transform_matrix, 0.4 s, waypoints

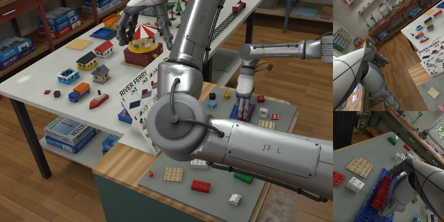R 529 -530 58, 1 -1 -100, -5 100 -2, 94, tips 10 -2 134, 26 109 136, 7 106 135, -11 43 69. L 675 -5 599, 0 0 -100, -100 0 0, 104, tips 9 10 133, 25 -112 135, 6 -113 135, -11 -113 131. Base. Camera 293 661 957, 37 -71 -60, -90 -42 -6
right matrix: -0.999 -0.048 0.010 0.529 -0.048 0.999 -0.015 -0.530 -0.009 -0.015 -1.000 0.058; gripper: 0.094; thumb: 0.010 -0.002 0.134; index: 0.026 0.109 0.136; middle: 0.007 0.106 0.135; ring: -0.011 0.043 0.069
left matrix: 0.000 -1.000 -0.002 0.675 -1.000 0.000 0.002 -0.005 -0.002 0.002 -1.000 0.599; gripper: 0.104; thumb: 0.009 0.010 0.133; index: 0.025 -0.112 0.135; middle: 0.006 -0.113 0.135; ring: -0.011 -0.113 0.131
base: 0.000 0.000 0.000

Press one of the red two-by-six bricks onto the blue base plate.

right matrix: -0.999 -0.049 0.001 0.530 -0.049 0.999 -0.009 -0.545 -0.001 -0.009 -1.000 0.065; gripper: 0.082; thumb: 0.011 0.004 0.134; index: 0.026 0.106 0.136; middle: 0.007 0.098 0.135; ring: -0.011 0.043 0.071
